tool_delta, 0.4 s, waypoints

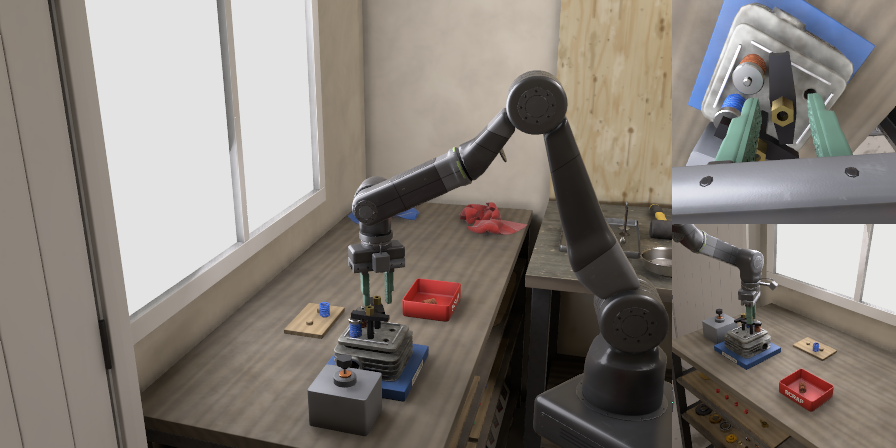R 66 624 1371, 0 100 0, 98 0 22, 37. Base. Camera 785, -1 31 95, 100 4 0

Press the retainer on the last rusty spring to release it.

R502498476500500454500 B500500500
